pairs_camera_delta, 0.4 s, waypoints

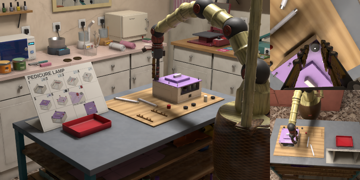R 131 -86 2498, -1 95 32, -13 -32 94, 35. Base. Camera 844, 0 -95 -31

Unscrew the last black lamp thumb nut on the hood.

position x=-1 y=+0 z=+0 rotation rx=-0.1 ry=+29.7 rz=+9.7 grip=-17
